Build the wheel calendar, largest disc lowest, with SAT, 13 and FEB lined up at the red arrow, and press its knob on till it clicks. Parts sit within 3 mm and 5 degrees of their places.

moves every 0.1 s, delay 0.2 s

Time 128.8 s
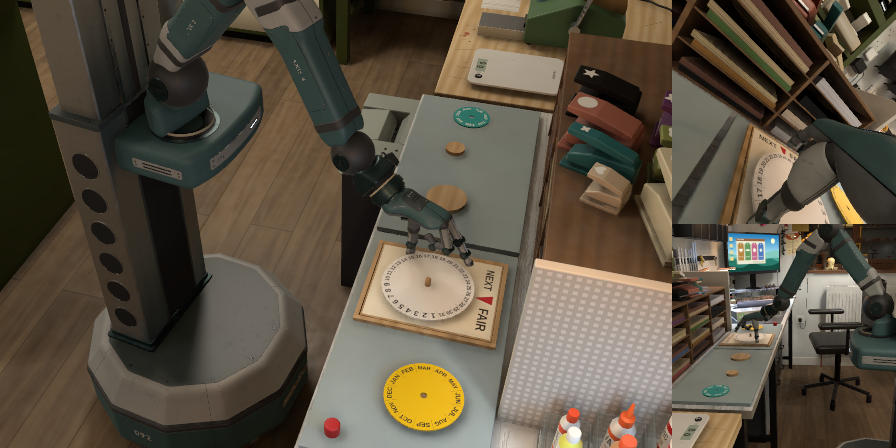C542 R547739494527595482578468447072t517487623i515606624m506544574e466627545

Rt499499499
Rt500498499
hold
hold
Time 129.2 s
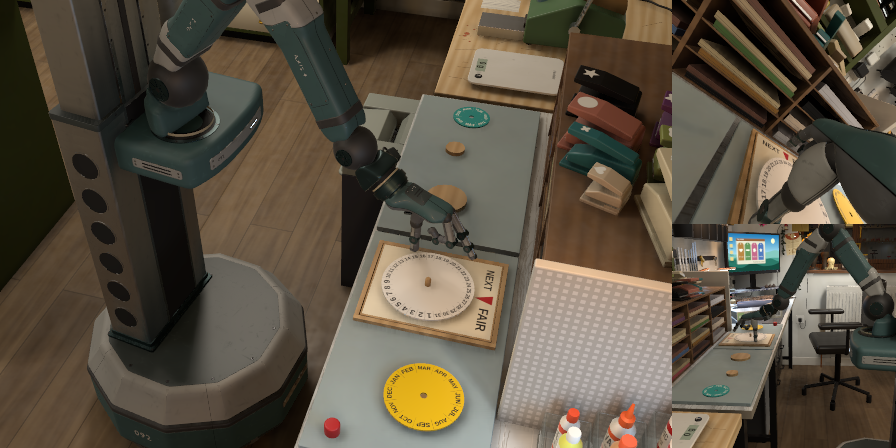C542 R548737497527595482579468448070t515490624i515606624m506544574e465626546

hold
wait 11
R498492503t500515502i500485502
R497484502t500518502i500482502
R494482486502505499500i500485501
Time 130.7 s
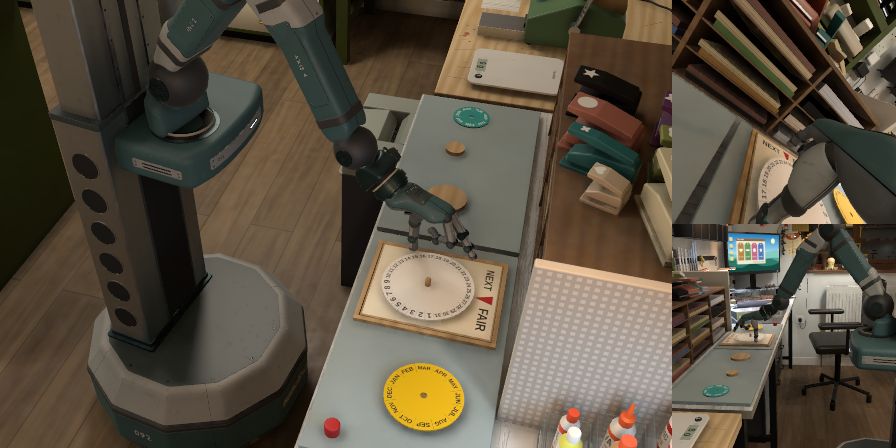C542 R548737497527595482579468448071t515489623i515605624m506544574e465626546

R492486468504510497500t500511500i500490500
R491492461506512496500t500505500i500495500
R491496461507513495500t500517499i501483499m500500498
R491499461507514494500t500505500i500496500m500500501
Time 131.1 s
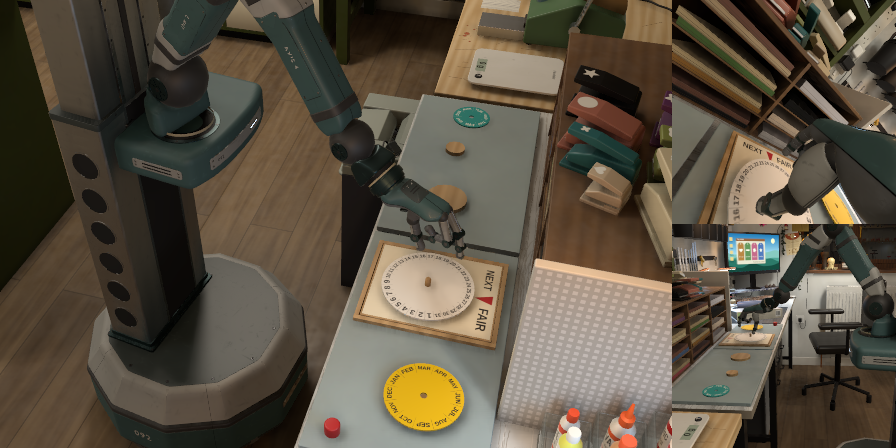C542 R545730489528595484573468440042t515508625i515585626m506544574e461623547

R490500461508514494500t501517498i501485498m500500498
R490501462508514494500t500494500i500507500m500500501
R490500462507514493500
R489501461507514493500i499510501
